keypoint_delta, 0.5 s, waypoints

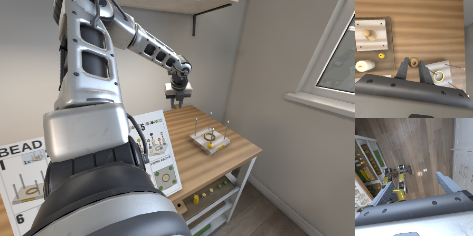R 399 20 -276, 0 100 0, 47 0 -88, 110. L -5 259 577, -9 91 39, 98 1 21, 27. Base. Head 62 30. Camera 466, 0 50 87, 100 0 0

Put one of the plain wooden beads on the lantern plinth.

R501500500499501500499501500 L588508487502499495531500511 B501500500 E499500
